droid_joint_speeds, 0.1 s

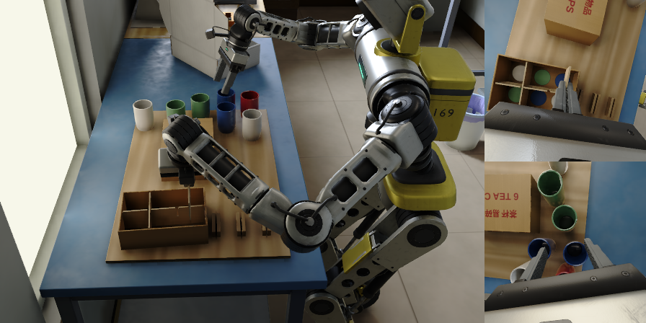R joints 46 54 -34 114 -114 95 20, 467 -258 132, 35 14 -93, 38 -92 0, 71. L joints 57 42 -41 90 -96 96 -44, 500 199 128, 5 -42 -90, -99 -15 1, 1. Torso joints 369. Base. Camera 335 1071 860, 4 -79 -61, -100 -6 1

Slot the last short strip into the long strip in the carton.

[-0.16, 0.19, 0.08, 0.00, 0.12, -0.12, -0.14, 0.35, 0.16, -0.20, -0.08, -0.50, -0.09, -0.03, -0.27, 1.00, 0.000, 0.000, 0.000, 0.00]
